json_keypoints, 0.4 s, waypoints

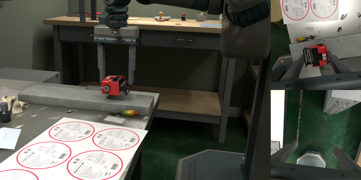R 723 11 241, 0 0 -100, 0 -100 0, 128. L 470 440 94, -1 0 -100, 100 -1 -1, 81. Camera 235 1299 353, 19 -93 -31, -98 -21 3
{"right": {"points": [722.9, 11.0, 360.7, 722.7, 84.8, 240.5, 722.7, -63.2, 240.9]}, "left": {"points": [471.1, 440.5, 214.3, 521.2, 439.6, 94.1, 419.8, 440.6, 94.6]}}

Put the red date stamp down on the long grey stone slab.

{"right": {"points": [722.8, 11.0, 360.6, 722.7, 84.9, 240.5, 722.7, -63.1, 240.7]}, "left": {"points": [471.0, 441.2, 195.3, 520.4, 440.3, 75.1, 420.5, 441.3, 75.6]}}
